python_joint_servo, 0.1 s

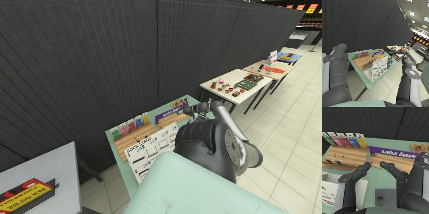R joints -42 31 69 94 -58 -2 132, 302 -722 303, 80 -16 -58, -20 -98 0, 21, tips 0 -21 145, 23 98 133, 0 18 147, -23 102 129. L joints -27 132 -18 129 58 28 -156, 455 157 598, 29 -95 -7, -88 -30 38, 126, tips 0 76 145, 23 -74 147, 0 -74 147, -23 -74 147. Torso joints 906. Base. Head -60 40. Camera 94 -75 893, 38 -67 -64, -87 -50 0
right.servo_j([-0.728, 0.549, 1.207, 1.638, -1.015, -0.033, 2.303])
right.gripper.move(0.021)
right.move_thumb(0.000, -0.021, 0.145)
right.move_index(0.023, 0.098, 0.133)
right.move_middle(0.000, 0.018, 0.147)
right.move_ring(-0.023, 0.102, 0.129)
left.servo_j([-0.473, 2.311, -0.312, 2.252, 1.018, 0.490, -2.719])
left.gripper.move(0.126)
left.move_thumb(0.000, 0.076, 0.145)
left.move_index(0.023, -0.074, 0.147)
left.move_middle(0.000, -0.074, 0.147)
left.move_ring(-0.023, -0.074, 0.147)
torso.move(0.906)
base.move(0.000, 0.000, 0.000)
head.move(-1.048, 0.691)

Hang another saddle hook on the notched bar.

right.servo_j([-0.730, 0.641, 1.159, 1.539, -1.071, 0.090, 2.208])
right.gripper.move(0.022)
right.move_index(0.023, 0.102, 0.129)
right.move_middle(0.000, 0.019, 0.147)
right.move_ring(-0.023, 0.102, 0.130)
head.move(-1.046, 0.691)
